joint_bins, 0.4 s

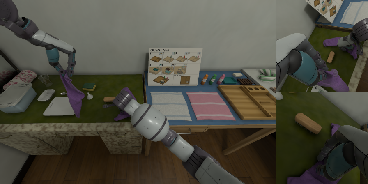R joints 56 10 -50 102 5 -87 46, 674 111 747, -3 2 -100, 99 12 -3, 12, tips 21 42 153, 30 74 155, 6 74 154. L joints 123 73 -82 119 94 -76 11, 608 308 1113, -16 13 -98, -78 58 21, 0, tips 19 -47 153, 30 -62 155, 5 -63 155. Torso joints 440. Base. Head 0 46. Camera 216 0 1396, 70 0 -72, 0 -100 0

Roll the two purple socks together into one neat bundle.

128 128 128 127 128 129 128 28 128 128 128 128 129 128 128 129 129 128 128 128 128 128 128 128 0 128 128 128 128 128 128 128 128 128 128 128 128 128 128 128
